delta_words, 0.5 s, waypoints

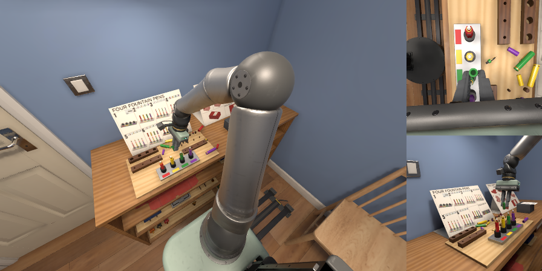R -141 527 435, -27 95 -13, -59 -6 81, 12. Base. Camera 689, 0 71 70, 100 0 0

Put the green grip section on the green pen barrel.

R right 29 down 17 away 11 tipnear 9 cw 3 tipleft 7 close 4 B500500500
